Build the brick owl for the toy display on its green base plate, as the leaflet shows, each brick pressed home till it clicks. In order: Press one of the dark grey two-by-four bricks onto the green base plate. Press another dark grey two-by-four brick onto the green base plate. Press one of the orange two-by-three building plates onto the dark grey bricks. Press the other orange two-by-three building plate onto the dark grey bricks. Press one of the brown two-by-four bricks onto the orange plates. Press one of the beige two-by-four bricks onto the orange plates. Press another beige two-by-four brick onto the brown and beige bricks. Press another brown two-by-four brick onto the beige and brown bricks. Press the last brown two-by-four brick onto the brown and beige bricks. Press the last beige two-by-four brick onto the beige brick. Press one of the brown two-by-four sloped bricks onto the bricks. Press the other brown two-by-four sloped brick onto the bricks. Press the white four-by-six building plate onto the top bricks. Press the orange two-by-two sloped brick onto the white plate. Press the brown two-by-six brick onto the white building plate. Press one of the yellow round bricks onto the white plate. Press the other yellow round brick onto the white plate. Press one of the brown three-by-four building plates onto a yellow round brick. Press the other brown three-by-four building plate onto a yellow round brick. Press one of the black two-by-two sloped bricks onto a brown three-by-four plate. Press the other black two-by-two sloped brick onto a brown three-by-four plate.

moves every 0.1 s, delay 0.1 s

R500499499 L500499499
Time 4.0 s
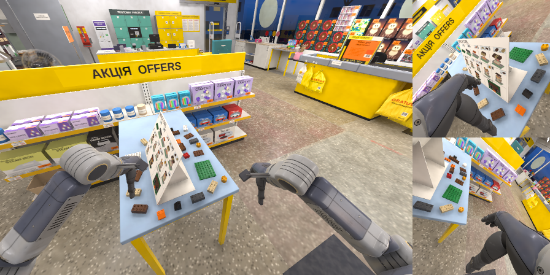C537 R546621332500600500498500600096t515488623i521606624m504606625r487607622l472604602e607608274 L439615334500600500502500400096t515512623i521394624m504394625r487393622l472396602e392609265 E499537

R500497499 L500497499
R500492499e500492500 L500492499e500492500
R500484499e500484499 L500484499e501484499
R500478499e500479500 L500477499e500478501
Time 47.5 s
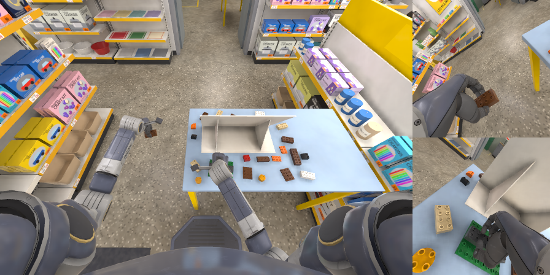C556 R513685326500600500510500600008t518531606i518562608m506545564r490543556l478542552e547634229 L423670369500600499529499404025t515473624i524432625m507432625r490457556l478459551e417624266 E500556

hold
R501501498t500504498i501494497
R501501496t499505498i501493497l501500500
R501503497t499506497i501492496m500500499
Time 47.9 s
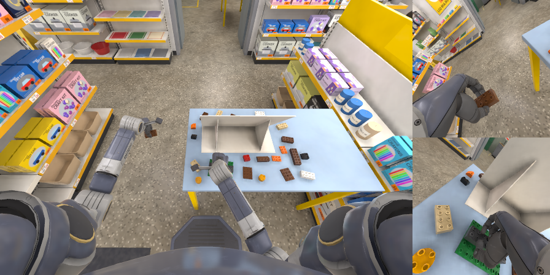C556 R513685326500600500510500600008t518531606i518562608m506545564r490543556l478542552e546633229 L423670369500600499529499404025t515473624i524432625m507432625r490457556l478459551e417623266 E500556

R501505499t500507497l501500499
R501508499499500500500t500508496i502491495
R501511498i502490495
R502512498t500508497
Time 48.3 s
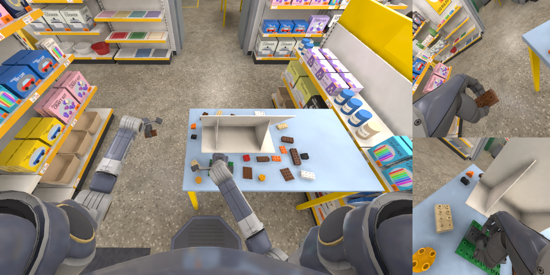C556 R513686327500600501509500600008t518531605i518563607m506545563r490543556l478542551e547634230 L423670369500600499529499404025t515473624i524432625m507432625r490457556l478459551e417624267 E500556

R502513498498500499500
R502514497
R502515497
R502515497
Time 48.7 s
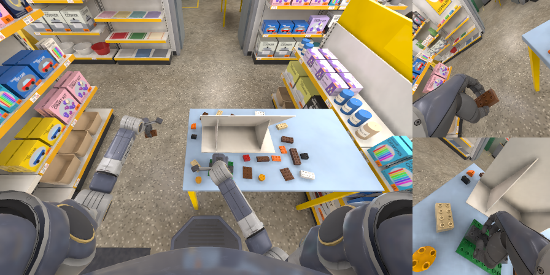C556 R513687327500600501509499600008t518531605i518563606m506545563r490543556l478542551e547634230 L423670369500600499529499404025t515473624i524432625m507432625r490457556l478459551e417624268 E500556

hold
hold
R501511498t500504499i501495499 Lt505466486m499518491
R501507499t500500501i500499500
R501502499499500500500t500498500i500501500
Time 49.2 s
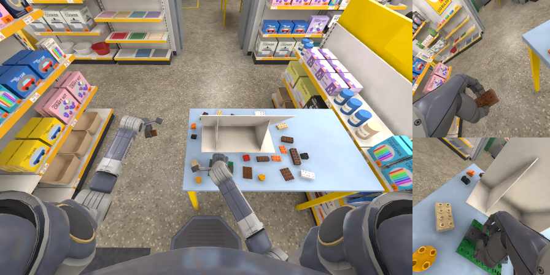C556 R513687327500600500509500600008t518531605i518563606m506545563r490543556l478542551e547634231 L423670369500600499529499404025t516473624i524433625m507433625r490457556l478459551e417624267 E500556

R501498500
R500497500
hold
R501496498
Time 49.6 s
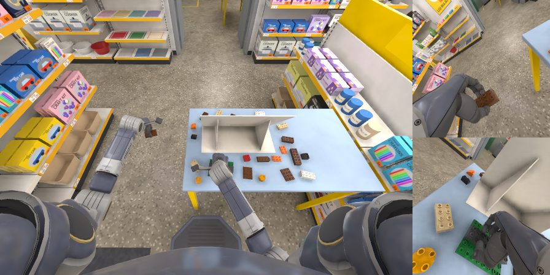C556 R513686326500600499509501600010t518529605i518564606m506545563r490543556l478542551e548634229 L423670369500600499529499404025t517473624i524433625m508433624r490457556l478459551e417623266 E500556

R501495498t500499501i500501501m500499504r500499504l500498503
R501494499t499499501m500499506l500499503
R501493499i499502501m500500506r500498507l501498506
R501495499i499501501m500500506l500499504
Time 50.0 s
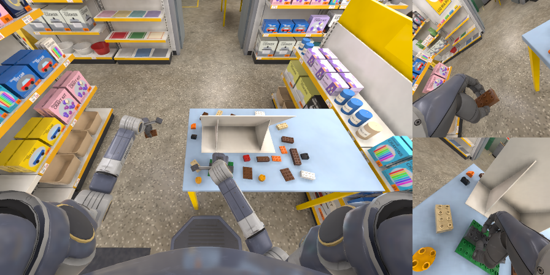C556 R513684326500600500509500600011t518528606i518565607m506544567r490542559l478541553e547634230 L423670369500600499529499404025t517473624i524433625m508433624r490457556l478459551e417623266 E500556

Rm500500505r500501503l500500503
Ri500501501m500499504r500500502l500500502
Rm500500502r500500502
R502498500t500499501m500500502 Lt503465486i497519494m498517493
